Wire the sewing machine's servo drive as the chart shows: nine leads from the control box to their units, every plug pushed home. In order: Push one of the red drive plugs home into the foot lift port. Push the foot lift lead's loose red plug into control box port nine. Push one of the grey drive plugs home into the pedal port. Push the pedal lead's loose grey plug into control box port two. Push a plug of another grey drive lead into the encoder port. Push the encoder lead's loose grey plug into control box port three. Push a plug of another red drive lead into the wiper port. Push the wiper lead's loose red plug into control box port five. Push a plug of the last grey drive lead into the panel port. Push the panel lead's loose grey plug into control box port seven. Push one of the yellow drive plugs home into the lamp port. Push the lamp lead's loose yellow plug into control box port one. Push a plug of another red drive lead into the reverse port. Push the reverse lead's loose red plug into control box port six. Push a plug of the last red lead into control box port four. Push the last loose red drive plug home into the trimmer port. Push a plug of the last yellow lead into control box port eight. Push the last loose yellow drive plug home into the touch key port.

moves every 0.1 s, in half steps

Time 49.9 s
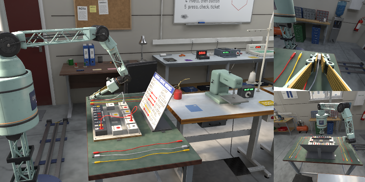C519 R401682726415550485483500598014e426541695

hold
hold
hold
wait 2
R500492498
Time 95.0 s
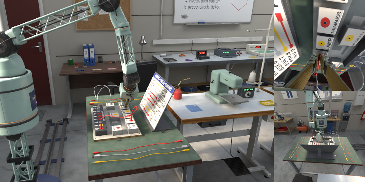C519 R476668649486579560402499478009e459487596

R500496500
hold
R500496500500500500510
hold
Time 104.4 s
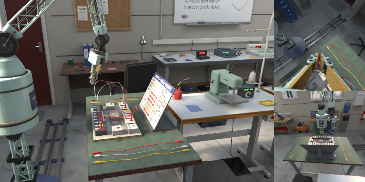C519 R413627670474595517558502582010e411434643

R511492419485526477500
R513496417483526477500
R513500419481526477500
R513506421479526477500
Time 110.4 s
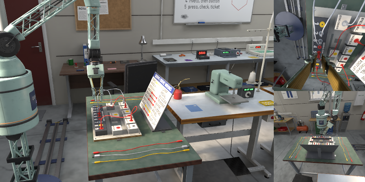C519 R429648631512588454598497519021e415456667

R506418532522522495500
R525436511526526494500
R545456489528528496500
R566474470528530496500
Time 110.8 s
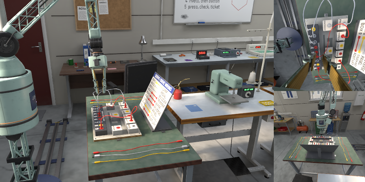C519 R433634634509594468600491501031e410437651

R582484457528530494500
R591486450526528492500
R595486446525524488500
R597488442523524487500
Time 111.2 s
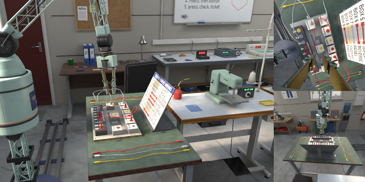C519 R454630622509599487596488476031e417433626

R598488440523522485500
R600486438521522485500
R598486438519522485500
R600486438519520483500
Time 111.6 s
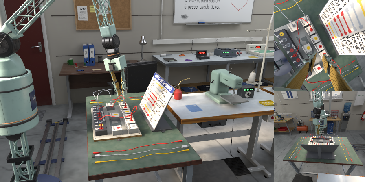C519 R474629609518598500589484457031e423433606

R600488438521520483500
R602488436521520483500
R602490434519520481500
R602496432519522481500
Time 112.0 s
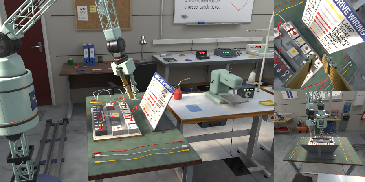C519 R491629597528595509581482444031e429437588

R598502430519522481500
R596510428521522479500
R590520428521522479500
R586528427519522477500
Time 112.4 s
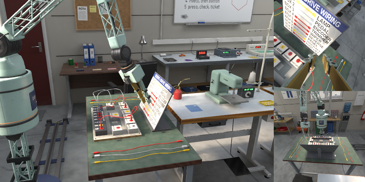C519 R513632580544588518566482427031e435445571

R582534427519522477500
R578538429519522477500
R576546429519522477500
R572550431519522477500
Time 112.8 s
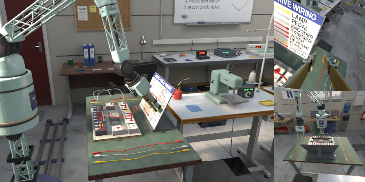C519 R530641564559578522551485416031e443460556

R570554432519522477500
R568558434517522477500
R568562436517522477500
R566566438517524477500
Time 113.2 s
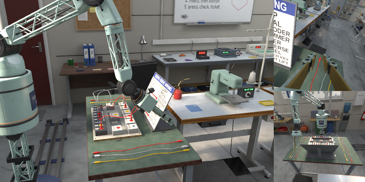C519 R545653549572566521536490407031e451481542

R564568438517524479500
R561572444517522479500
R559576450515520479500
R548572463511516483500
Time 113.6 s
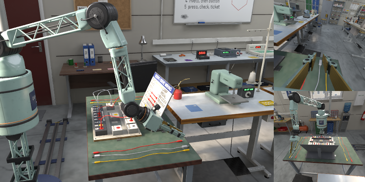C519 R558668537582554517521498402031e457506533

R533562480507512490500
R520544493504508494500
R508528502
R502514506
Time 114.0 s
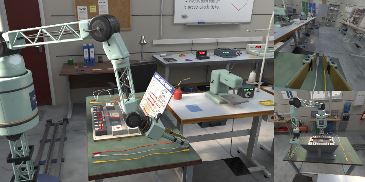C519 R562675534585550515518500402031e459519532

hold
hold
hold
hold
hold
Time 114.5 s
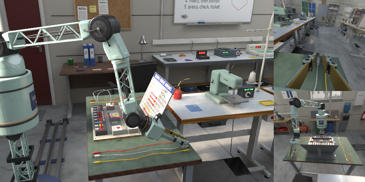C519 R562676535585550515517500401031e460520533

R500510504500500500493
R498520506
R498530504
R498530502
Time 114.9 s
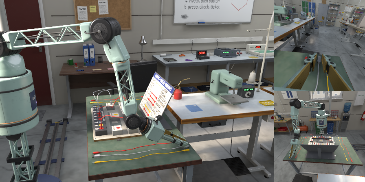C519 R562679536585550515517500401024e460523533

R498522500
R500512500
R502504500500500500490
R502504500500500500490
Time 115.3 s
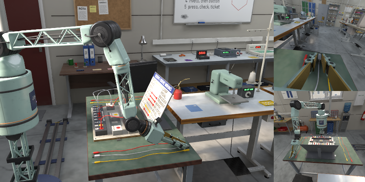C519 R562682535585550515517500401016e461526533

R500504502500498500484
hold
hold
hold
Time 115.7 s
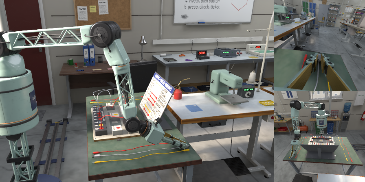C519 R562682535585550515518500402014e461526532

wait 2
R500498502
R498490504
R491462509496496504500
R479434513490492507500
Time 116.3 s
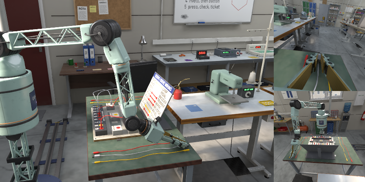C519 R561679536585550516519499402014e460523533

R459420523483484515500
R446422531479478519500
R436428534477474521500
R434432534475474522500
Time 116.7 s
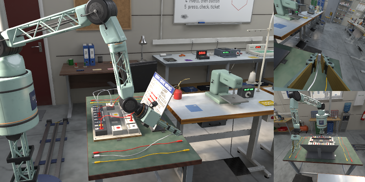C519 R551663542577561518532487406014e456497537

R434438534475474522500
R432444536475474522500
R432446538475474522500
R434450538475474522500
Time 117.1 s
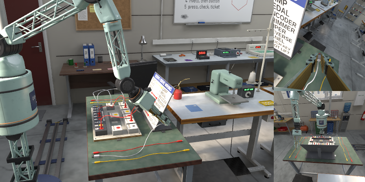C519 R536650550565574518550475417014e449475544

R436450538475474522500
R438452538475476522500
R440454538475476522500
R438456540475474520500
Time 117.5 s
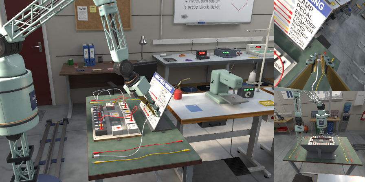C519 R525641557554583514566470431014e441457554

R438458540475474520500
R436458542475476522500
R435460544473478522500
R431464546471480522500
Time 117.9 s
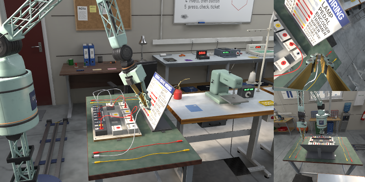C519 R512631565540591507581468450014e433443567

R431472546471480522500
R433478546471480522500
R437490544471478520500
R438500540469478520500
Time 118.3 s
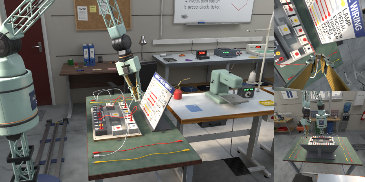C519 R496625576525596491592473472014e428435583

R458506533471478518500
R462520528471478520500
R475530524473476518500
R485540519473476516500
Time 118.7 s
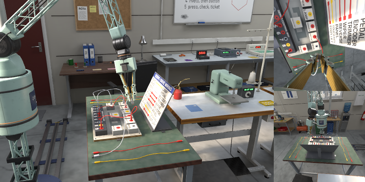C519 R489628582517596476598481494014e430439597

R493552512471476514500
R497566510471478514500
R502584508473478514500
R502596504475480512500
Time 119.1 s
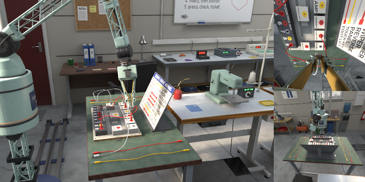C519 R488642584511591459599494513014e440454611

R502592502480484507500
R502578502488490503500
R500552500
R500532500500498498500
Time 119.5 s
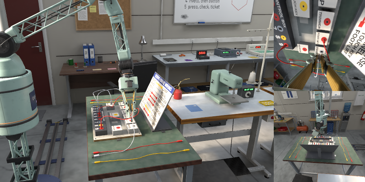C519 R488659584510586451598500521014e449472618

R500520500
R506518500
R514514497
R516506497
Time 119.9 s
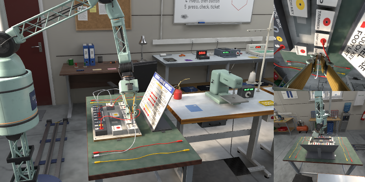C519 R490663584511586451598500521014e450476618

R512502499
R506500500
hold
hold
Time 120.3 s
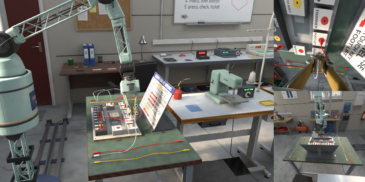C519 R491663584511587451598500521014e451476618

hold
hold
R500504498
R500508496498498502500
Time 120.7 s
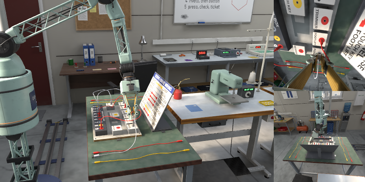C519 R491663584511587451598500521014e451476618

R500510496
R500510500
R500512500
R500514500
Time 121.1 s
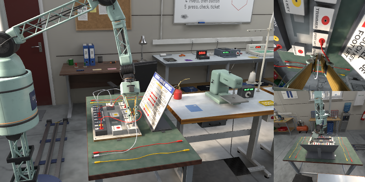C519 R491665583511586451598501522014e452479618

R500516500
R500518500
R500520500
R500522498
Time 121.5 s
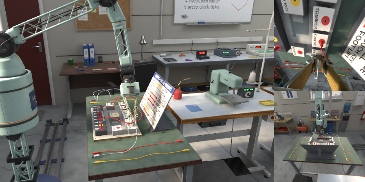C519 R491667583511586449598501522014e453481619

R500522498
hold
R500506500
R500498498
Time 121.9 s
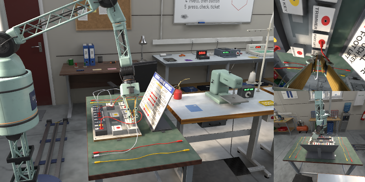C519 R491668583511586450598501522014e453481619

R500496498
hold
hold
hold
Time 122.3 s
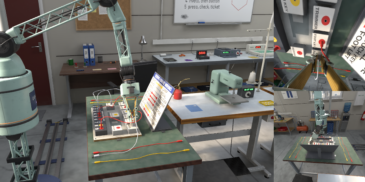C519 R491668583511587451597501522014e453480618

R498496500498500500510
R498496500498500500509
hold
hold
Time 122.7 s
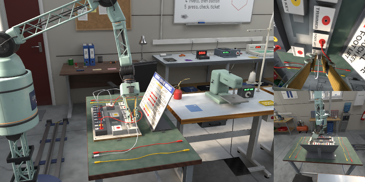C519 R491667583511586450597501522023e453480618

hold
R498492506
R499480514
R496452528
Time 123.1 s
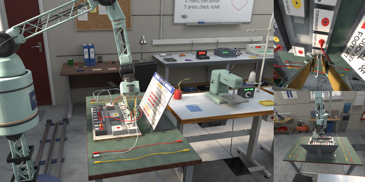C519 R491664585511586450597501522023e452479619

R490428541502500500508
R487408551504496498500
R487406551508490498500
R486414541514480499500
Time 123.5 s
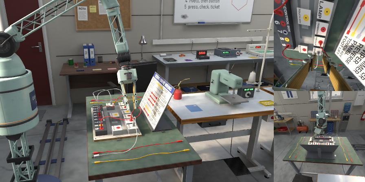C519 R489647595515587453596498526031e441461623

R484426525520474499500
R482448505526472500500
R479466491528472504500
R475480478526472506500
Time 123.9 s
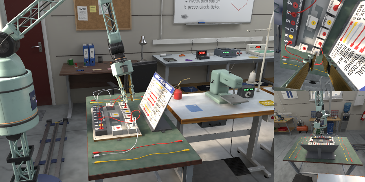C519 R485634597524594474588491547031e431444613

R472488470527470508500
R467494460527470510500
R465498448527472512500
R462500440527472514500
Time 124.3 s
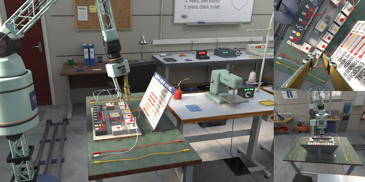C519 R478632588520598496577487563031e429437592

R460504434527472514500
R460508430525470514500
R460508428523470515500
R460508430521470517500
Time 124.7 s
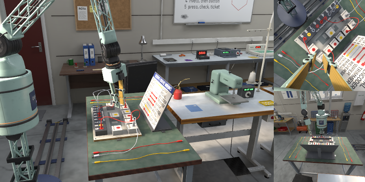C519 R470633573509598516563482576031e428437568

R460510430519470519500
R464512432515470519500
R464514432511468519500
R466518434509468521500
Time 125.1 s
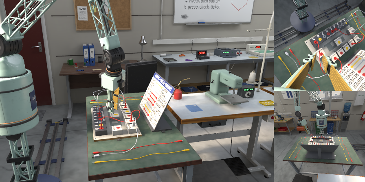C519 R462635559491596527546480586031e429443549

R470518436505468524500
R472520440501468524500
R474522443499470524500
R477524447498470526500
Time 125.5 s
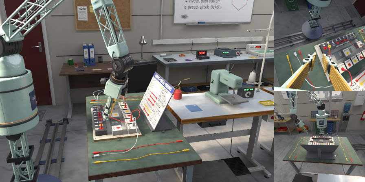C519 R455639546469591526529483594031e435453540

R481526447494468526500
R483528451492470527500
R481530453492470527500
R483536455490470527500
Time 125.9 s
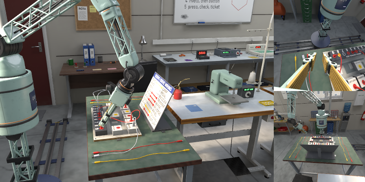C519 R451645535448584515510489599031e443467539

R483538457490470527500
R485540459488470527500
R488542461488470527500
R492546464488470527500
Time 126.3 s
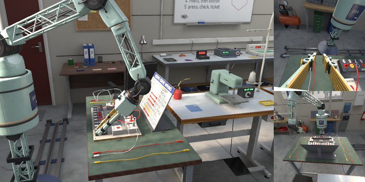C519 R448652526433574500494495600031e453485542

R494548466488470527500
R498554468486470527500
R502558470486470527500
R502568474489472523500
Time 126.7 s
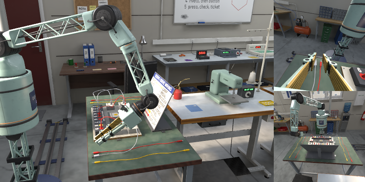C519 R448663519421559480475499597031e462508548

R501572480491476519500
R497558488493484510500
R496540496494490504500
R496522500
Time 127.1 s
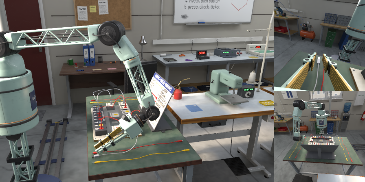C519 R447675515419549469464500593031e466527551

hold
hold
hold
hold
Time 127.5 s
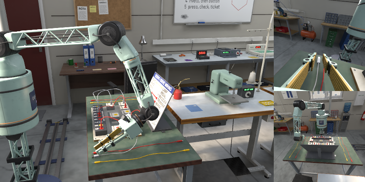C519 R447676515419550468463500593031e466527552

R498512498502500500491
R496522498
R498530498
R498528500
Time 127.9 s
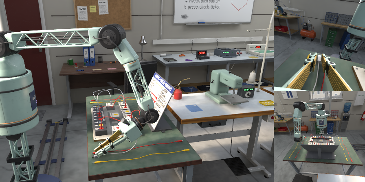C519 R447680515419549468463499593022e466531552

R498520500
R500510500500500498500
R502504500
hold
R502504500500500498490
